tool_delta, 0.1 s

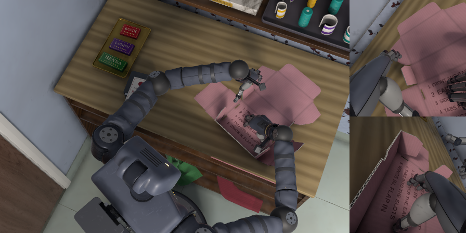R 258 1734 642, 0 100 2, -60 -2 80, 96, tips 15 -9 124, 21 99 126, 3 107 124, -12 101 122, -28 100 105. L 226 1649 793, -14 96 -26, -64 -28 -71, 96, tips 15 36 106, 21 -129 107, 4 -131 108, -12 -131 104, -30 -124 85. Base. Camera 1749, -4 92 38, 100 4 0

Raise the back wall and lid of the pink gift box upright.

R501495524502502499486t500517503i500494502m501493502r500500500l500500500 L503483530498500499500t500500500i500500500m500500500r500500500l500499499 B500500500
